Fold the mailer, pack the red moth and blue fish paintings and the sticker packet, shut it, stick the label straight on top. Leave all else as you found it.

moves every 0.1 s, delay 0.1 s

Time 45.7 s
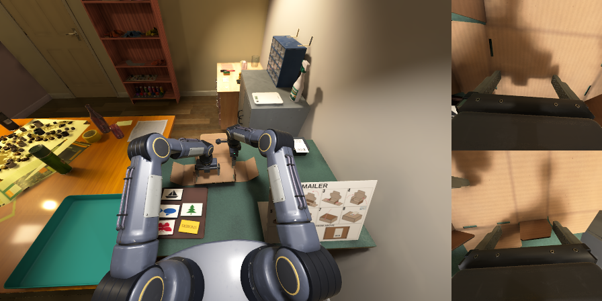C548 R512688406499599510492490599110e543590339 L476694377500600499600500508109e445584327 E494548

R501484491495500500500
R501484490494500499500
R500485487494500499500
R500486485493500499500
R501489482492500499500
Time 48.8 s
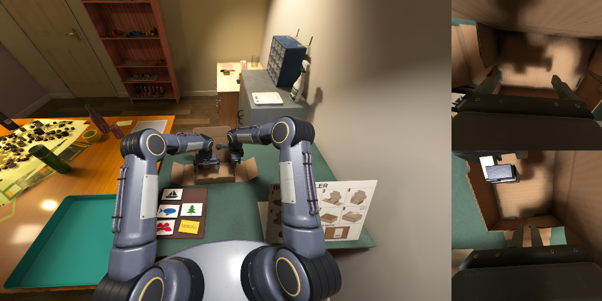C548 R513679384499600500492500600015e548573332 L475681377499600500600501508109e444576323 E494548

L458483497500500500460
L448495497500500500460
L446499497500500500463
L446500497
L448500497500500499500
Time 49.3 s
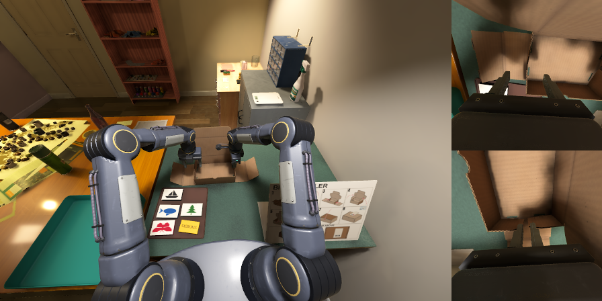C548 R514679384500600500492500600015e548573332 L453672376499600500600501508063e430568316 E494548

L448500497
L448501498
L447502500
L447504502
L450510503e476518498
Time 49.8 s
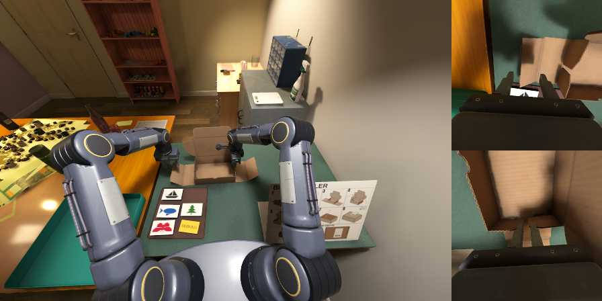C548 R514679384500600500492500600015e548573332 L422672376500600500600500508055e413571311 E494548

L457516504500500500500
L474528503
L495536501
L512529501
L523516501500500498500
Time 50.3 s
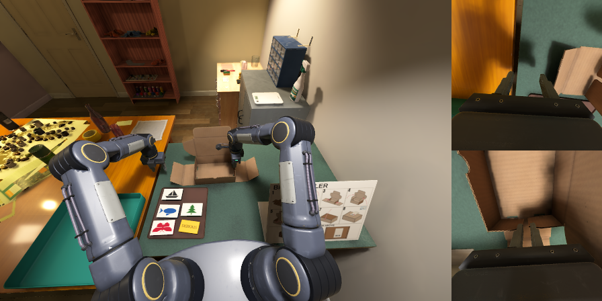C548 R514679384500600500492500600015e549573332 L407684377500600500600500508055e407580313 E494548

L528502501502500489500
L528492502505499480500
L526487502507498476500
L528486502507499475500
L527487501507498475500
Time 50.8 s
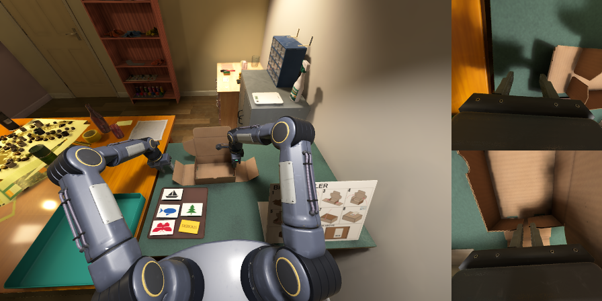C548 R514679384500600500492500600015e549573332 L422684378529595507595471508055e398585309 E494548

L528488501508497475500
L532489502509496478500
L536489503510495482500
L537490502509494489500
L538492502507494494500
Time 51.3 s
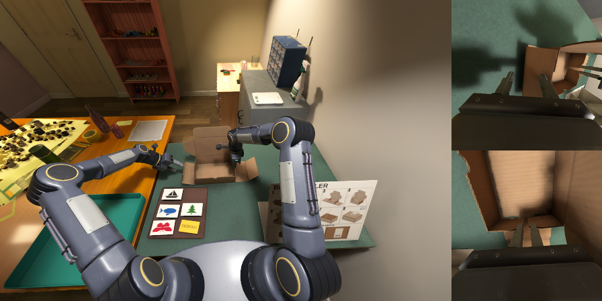C548 R514679384500600500492500600015e549573332 L438678380561575525576436506055e387591301 E494548

L535495502506495498500
L532498502505496500500
L530499501505496502500
L528500501504496505500
L522503500503497513500
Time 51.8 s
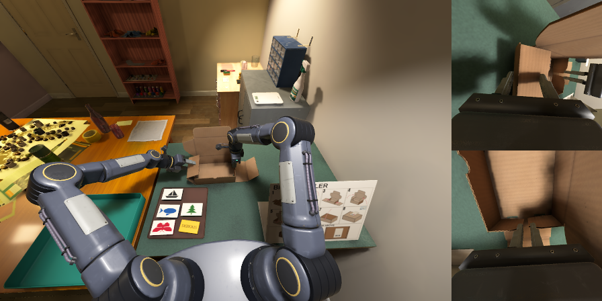C548 R514679384500600500492500600015e549573332 L454677381560571537574433506055e390589303 E494548

L515505500503498521500
L509506499503498524500
L505506499503498525500
L501507499503498524500
L500507499503498524500
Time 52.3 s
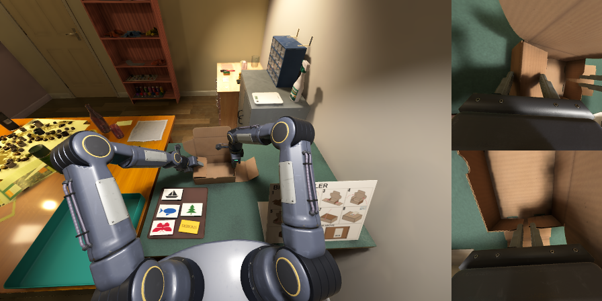C548 R514679384500600500492500600015e548573332 L462679381531584545592462507055e420568313 E494548

L496510500503499524500
L489514500503499522500
L488512500502499516500
hold
L498501500
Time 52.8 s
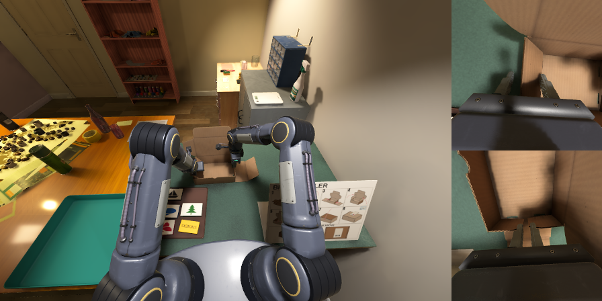C548 R513679384499600500492500600015e548573332 L458685381498587550600498508055e462565315 E494548

hold
hold
L499500500500500500475
hold
hold
hold
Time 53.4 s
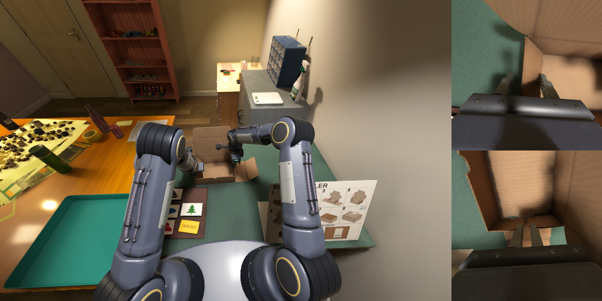C548 R513679384499600500492500600015e548573332 L458685381497587550600499507055e463565315 E494548

hold
hold
L496501499
L494506500
L493512502
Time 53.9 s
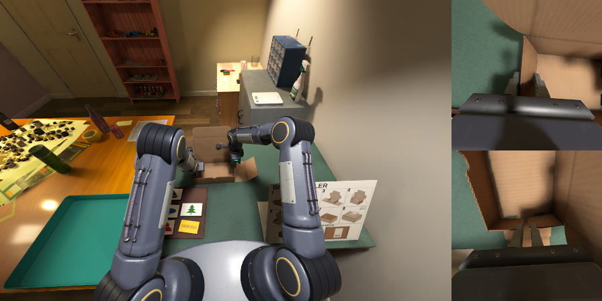C548 R513679384499600501492499600015e548573332 L459686381497587550600499507030e463566316 E494548

L493515503
R501508498 L492519503
L493520502
L494519500499499502469
L494515499
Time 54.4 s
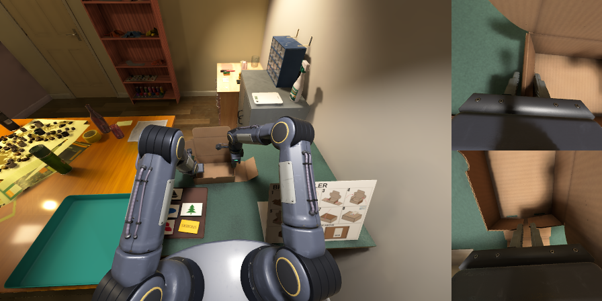C548 R513679384499600501492499600015e548573332 L458690383498586551600498507031e461570319 E494548

hold
hold
hold
hold
hold
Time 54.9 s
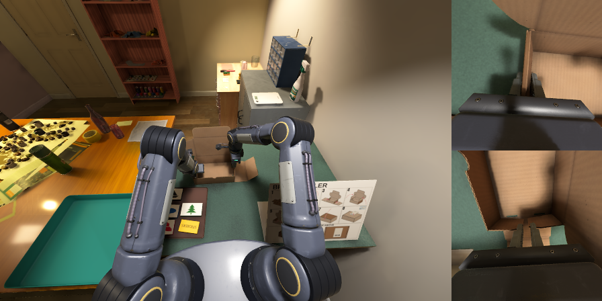C548 R513679384499600501492499600015e548573332 L457691383497587549600499508015e462570319 E494548

hold
hold
hold
hold
hold
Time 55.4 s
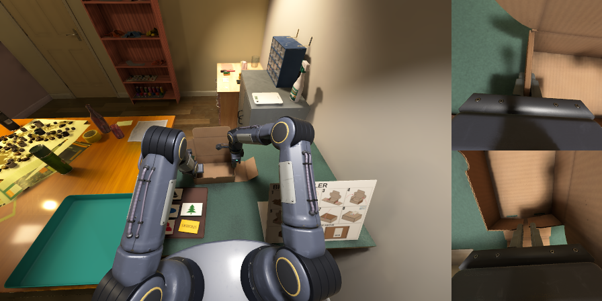C548 R514679384499600501492499600015e548573333 L456691383496587549600500508008e462570319 E494548

hold
L499514501502500500509
L499517501
L499521501
L499524501
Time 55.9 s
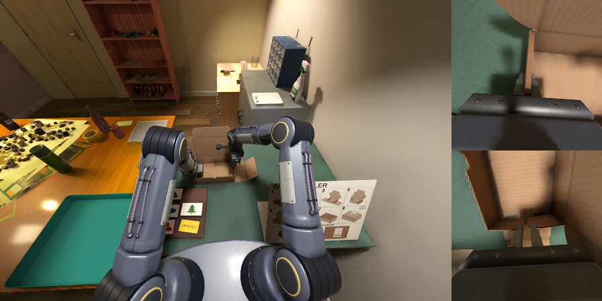C548 R514679385499600501492499600015e548573333 L456692383496587548600500508008e462571320 E494548

hold
R499501501500500500500 L500501501500500500509
hold
L500501502
hold
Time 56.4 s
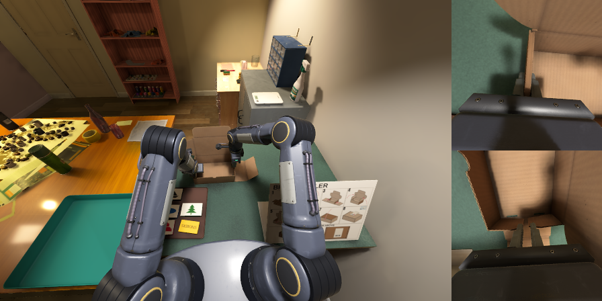C548 R514679384499600501492499600016e548572331 L456691382496588547600500508009e462570318 E494548

hold
L500506500
L500511500503500500500
L500516500504500500500
L500519500
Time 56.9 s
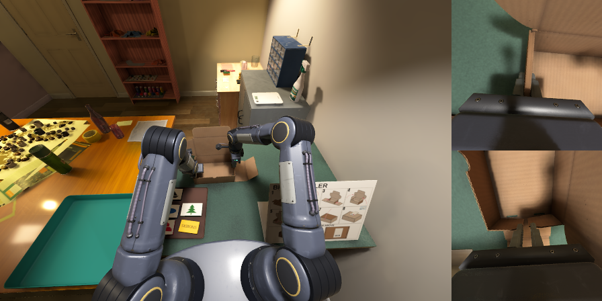C548 R513679385499600502492498600016e548573332 L456692383496587548600500508009e463571319 E494548

L500520499
hold
R500500500500500500500 L500500500500500500500
hold
hold
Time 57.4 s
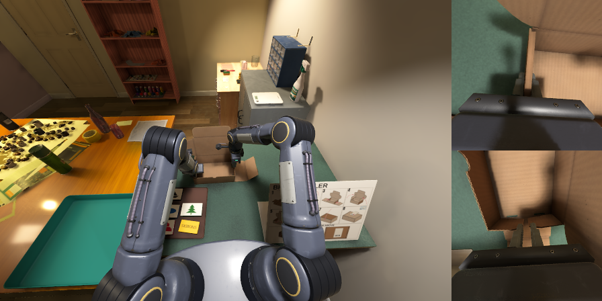C548 R514679384499600502492498600016e548572331 L456692382496588547600500508009e462571319 E494548

hold
R500500499
R500499499 L500500500502500500531
R505489499500505500500 L500502500
R511475500500512500500 L500505500
R518478500500519500500 L500506499
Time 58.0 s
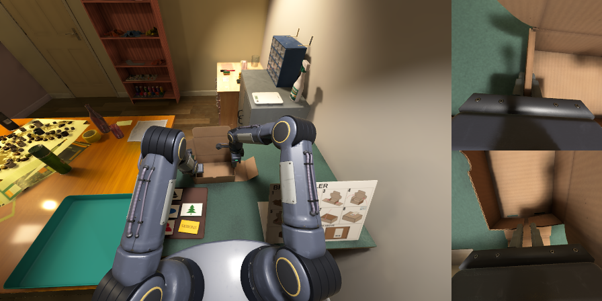C548 R515675384499600502497498600016e550569329 L457692383496588548600500508019e462571319 E494548

R522492500499524500539
R525499500499527500500
R526500500500528500500
R526499500500527500500
R525499500500527500500
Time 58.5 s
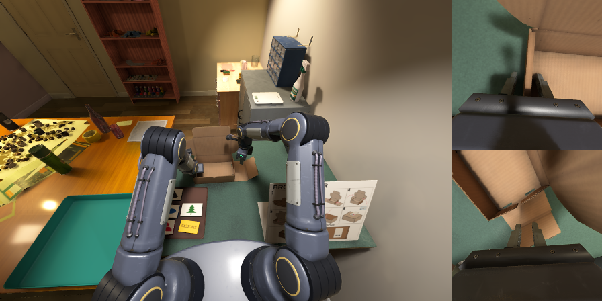C548 R526671385500600502538499592030e553565327 L456692383496588547600500508040e462571319 E494548

R525500500500527500500
R525500500500527500500
R527500501499527500500
R528501502499527500500
R532502505500527500500
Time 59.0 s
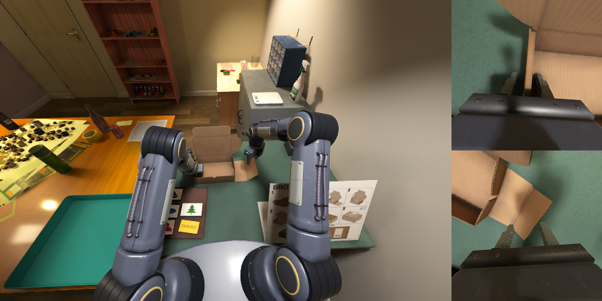C548 R542672385500600500582500557055e557564325 L456692383496588547600500508040e462571319 E494548

R536503508500526500500
R538507509500527500500
R536512508500525500500
R525524506500518500500
R508536502500509500500
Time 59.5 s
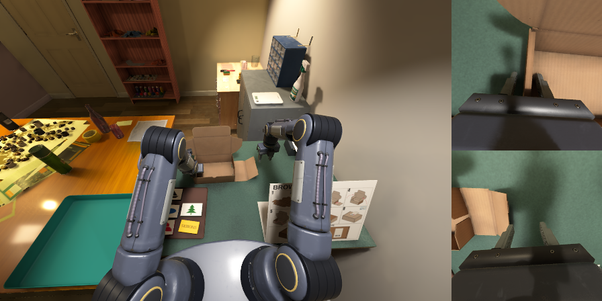C548 R561676390500600500599500512055e562570329 L456692383496588547600500508040e461571319 E494548

R492533499
R480519498
R472504498501500509500
R472494497501500519500
R474488497502501525500
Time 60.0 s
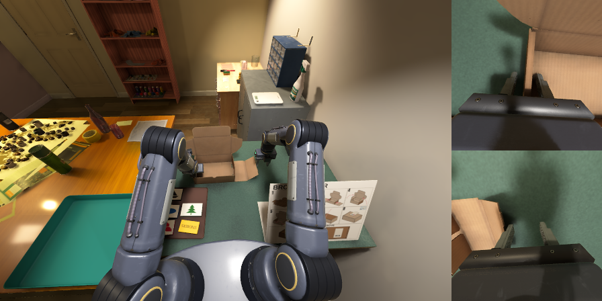C548 R554687389491600500599509507055e565575331 L457692383496588547600500508040e462571319 E494548

R473486497503501526500
R473486497504502526500
R472488497504503526500
R469488497505504524500
R466488497506505520500
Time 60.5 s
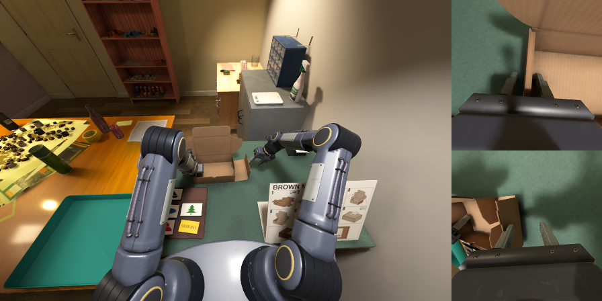C548 R541681388450586507587550506055e581578327 L456692383497588547600500508040e461571319 E494548

R463489497507505514500
R463492496507505507500
R465495496506505503500
R468497496505504501500
R470499497505504499500
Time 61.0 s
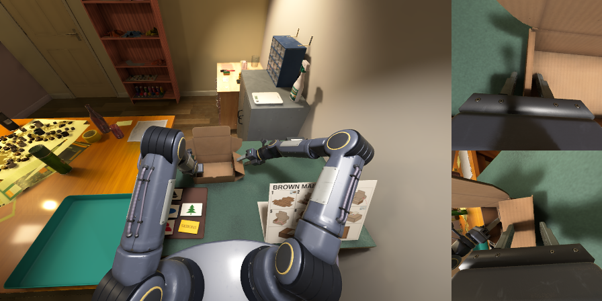C548 R520677387434571524574567505055e588580325 L456692383497588547600500508040e461571319 E494548

R471500497505504497500
R477503497505503489500
R485505497506503481500
R490506497507502476500
R495507498506502475500
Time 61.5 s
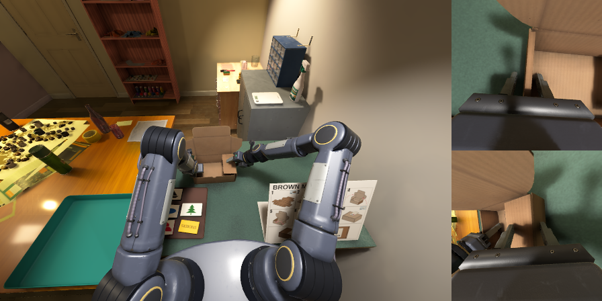C548 R509678386447578534584554506055e574573327 L456692383497588547600500508040e461571319 E494548

R498507498507502475500
R499508499508502474500
R505511500508502476500
R511513502506501480500
R512511502504500487500
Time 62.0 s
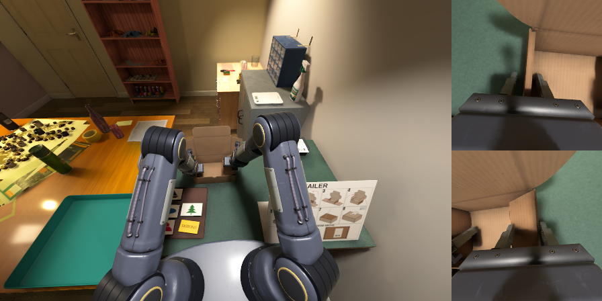C548 R509683386489587548599508507055e521564320 L457692383496588547600500508040e462571319 E494548

R506504501502500494500
hold
hold
R502500500500501500475
hold
hold
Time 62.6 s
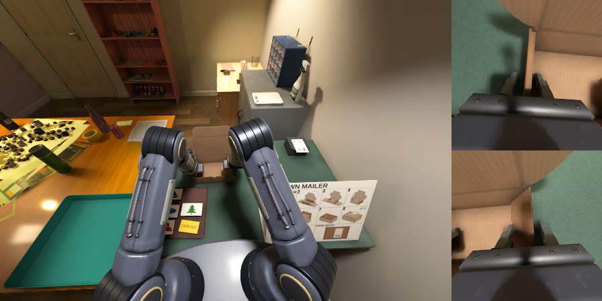C548 R511685386496586550600500507055e516566319 L457692383496588547600500508040e462571319 E494548

hold
hold
hold
R504501501
R506506502
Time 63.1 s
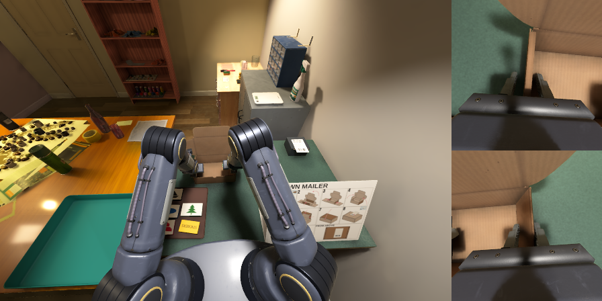C548 R510685386496587550600500507031e516566319 L457692383496588547600500508040e462571319 E494548

R507512504
R508517505
R508519504499501498500
R507519502
R506517501499501499469
